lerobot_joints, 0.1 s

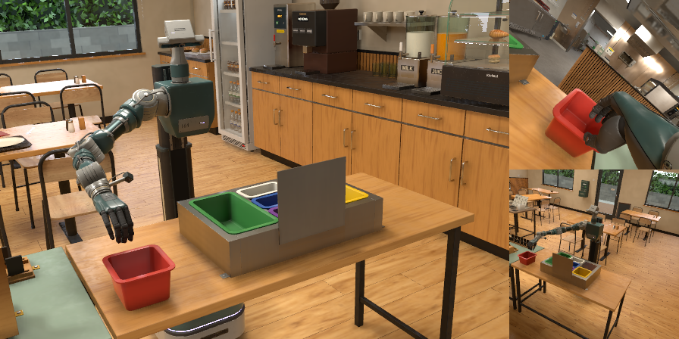R joints 50 56 -37 61 82 -37 -23, 709 -470 143, 39 3 -92, 91 12 39, 28, tips 15 25 125, 21 68 126, 4 68 125, -13 69 122, -28 71 109. Torso joints 643. Base. Camera 2056 -808 756, -83 47 -31, 50 86 -4
{"j1.pos": 50.1, "j2.pos": 56.5, "j3.pos": -36.8, "j4.pos": 60.6, "j5.pos": 81.7, "j6.pos": -37.0, "j7.pos": -23.3, "grip.pos": 29, "thumb_x.pos": 15.1, "thumb_y.pos": 25.3, "thumb_z.pos": 124.5, "index_x.pos": 21.4, "index_y.pos": 68.1, "index_z.pos": 125.7, "middle_x.pos": 4.0, "middle_y.pos": 67.9, "middle_z.pos": 125.2, "ring_x.pos": -12.6, "ring_y.pos": 68.9, "ring_z.pos": 121.5, "little_x.pos": -27.5, "little_y.pos": 70.6, "little_z.pos": 108.8, "t1.pos": 642.6, "forward.pos": 0.0, "left.pos": 0.0, "turn_left.pos": 0.0}

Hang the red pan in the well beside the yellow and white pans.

{"j1.pos": 49.7, "j2.pos": 56.4, "j3.pos": -36.8, "j4.pos": 60.5, "j5.pos": 81.8, "j6.pos": -36.6, "j7.pos": -23.5, "grip.pos": 29, "thumb_x.pos": 14.8, "thumb_y.pos": 24.5, "thumb_z.pos": 124.9, "index_x.pos": 21.5, "index_y.pos": 68.1, "index_z.pos": 125.7, "middle_x.pos": 4.0, "middle_y.pos": 68.1, "middle_z.pos": 125.3, "ring_x.pos": -12.5, "ring_y.pos": 68.9, "ring_z.pos": 121.5, "little_x.pos": -27.6, "little_y.pos": 70.8, "little_z.pos": 108.9, "t1.pos": 642.5, "forward.pos": 0.0, "left.pos": -0.1, "turn_left.pos": 0.0}
